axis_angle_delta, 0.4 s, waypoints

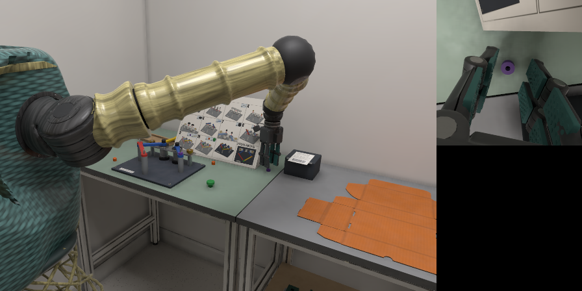R 792 -477 44, 0 0 -100, 85 -53 0, 36. Base. Camera -446 -786 563, 86 37 -34, 41 -91 3

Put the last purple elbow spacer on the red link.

position: -0.1 -0.1 -2.4; rotation: 0.07 0.01 -1.00 0.5
base: 0.0 0.0 0.0
